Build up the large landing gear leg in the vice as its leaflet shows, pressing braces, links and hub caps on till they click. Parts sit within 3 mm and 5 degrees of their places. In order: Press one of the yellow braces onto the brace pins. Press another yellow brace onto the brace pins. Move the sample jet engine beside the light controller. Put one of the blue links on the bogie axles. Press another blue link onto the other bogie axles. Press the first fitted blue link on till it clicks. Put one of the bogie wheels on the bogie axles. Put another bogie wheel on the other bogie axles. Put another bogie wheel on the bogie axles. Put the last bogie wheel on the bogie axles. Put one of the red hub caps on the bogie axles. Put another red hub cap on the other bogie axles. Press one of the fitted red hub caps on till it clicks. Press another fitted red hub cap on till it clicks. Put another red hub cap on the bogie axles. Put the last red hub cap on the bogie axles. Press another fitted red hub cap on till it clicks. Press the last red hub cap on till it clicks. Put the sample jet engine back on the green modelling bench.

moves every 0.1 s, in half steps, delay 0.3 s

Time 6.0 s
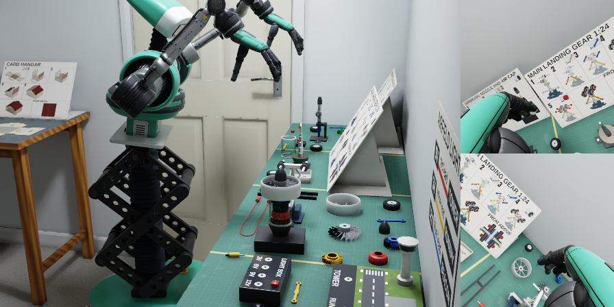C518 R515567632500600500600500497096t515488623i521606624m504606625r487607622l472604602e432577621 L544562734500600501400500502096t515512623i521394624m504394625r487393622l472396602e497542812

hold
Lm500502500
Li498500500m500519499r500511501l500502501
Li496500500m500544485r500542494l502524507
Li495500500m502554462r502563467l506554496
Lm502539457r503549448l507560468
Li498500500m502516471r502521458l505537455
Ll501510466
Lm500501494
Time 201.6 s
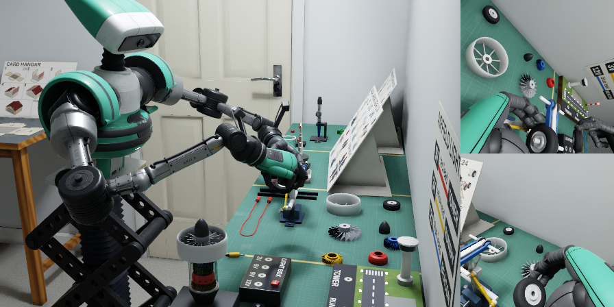C518 R530622567513587548599487497041t515518624i524575626m506573625r490543556l478541551e423609516 L534624610472504404418447522056t515489625i524418625m506418626r490460566l479461559e481606733

R497476500513504506500t500514498i499493499 L510498539501502496500
R494454501527510511500t500515498i499492499m500494499 L522498573505504491500
R492444504530512513500t501516497m500493498 L525496568514508483500
R493444505530512513500 L519494543519510476500
R495452503531512512500i499491498 L517492524519512472500
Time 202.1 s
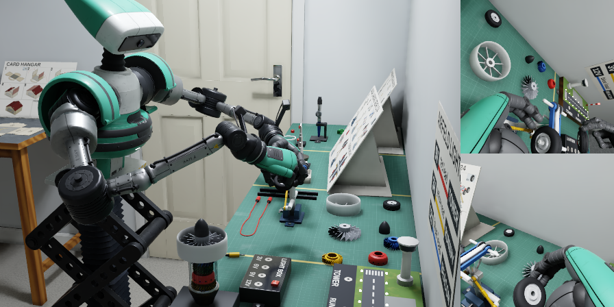C518 R530619567512584554599490494042t516518624i524575626m506573625r490543556l478541551e423608516 L535624615471505404417449522056t515489625i524418625m506418626r490460566l479461559e480606734

R494460501533512513500t501510499i499493499m500495499 L515496517519512472500
R493470502533512513500 L513494513521512473500
R492482504531512512500t501512498 L511494511521512473500
R492496504530512513500t501515498i499493499m500494499 L510494510519512472500
R492510504530512513500t501516497i499492498m500494498 L510494510519510472500
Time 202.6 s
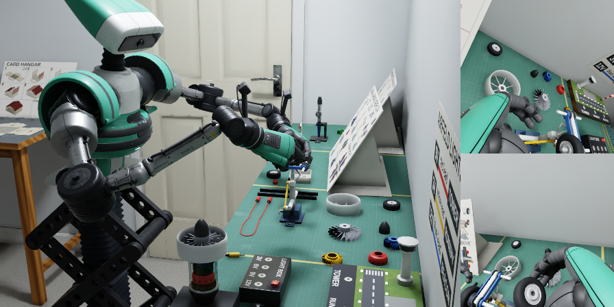C518 R528605569510566575598506482042t516517624i524575626m506573625r490543556l478541551e424607516 L540623625465528410410464524056t515489625i524418625m506418626r490460566l479461559e478603738

R492526504531512512500 L510494510522510472500
R490540503531510512500m500493498 L510494510522512472500
R492548504531512512500 L509494507519512472500
R492554507533512513500 L509494507519512472500
R493556512533512513500 L508494509521512473500
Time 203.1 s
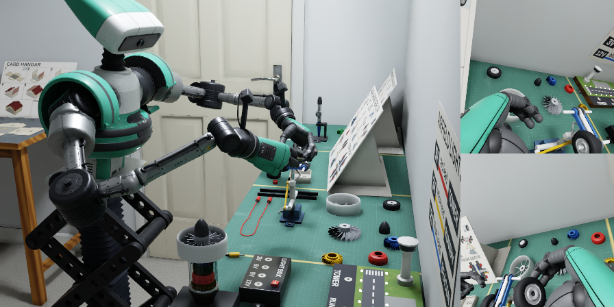C518 R526607571512543589594523476041t516518624i524575625m506573625r490543556l478541551e419610516 L543623629467554422406483529056t515489625i524418625m506418626r490460566l479461559e480600737

R496552518530512513500 L510496510521510473500
R499542530530512513500 L508496509519510472500
R503532541529512512500 L508496509519512472500
R507520549527510511500e503520515 L507496511521512473500
R510508549524508509500 L508496509520510475500
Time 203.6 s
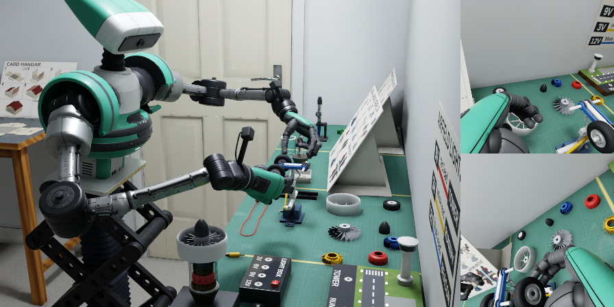C518 R525620574519517597587542475041t516518624i524575625m506573625r490543556l478541551e412618519 L546623632476574438407501537056t515489625i524418625m506418626r490460566l479461559e482598737

R507502531513506506500 L505498507511506483500
R501500511 L502498501
hold
hold
R503500512500496500500
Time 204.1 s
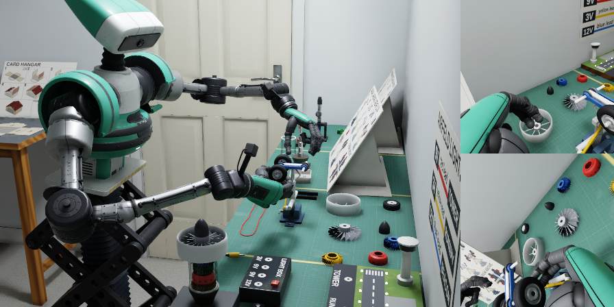C518 R527623585526500597582553478041t516518624i524575625m506573625r490543556l478541551e412623523 L548622634487586451412513546056t515489625i524418625m506418626r490460566l479461559e482596736

R503500522501496498500
R502500517
R499500507
hold
hold
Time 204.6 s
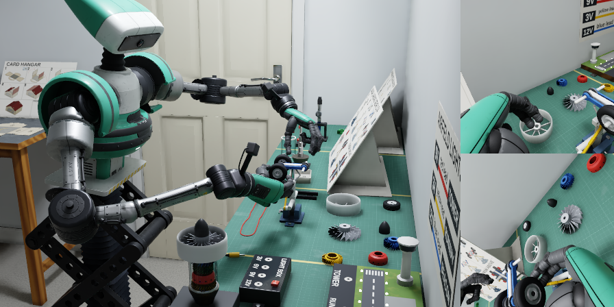C518 R528623588524499597582553480041t516518624i524575625m506573625r490543556l478541551e414624523 L549622634487586451412513546056t515489625i524418625m506418626r490460566l479461559e482596736

R500498500500498500500
R502498504502498501500
R504498508
R503500510
R501498511
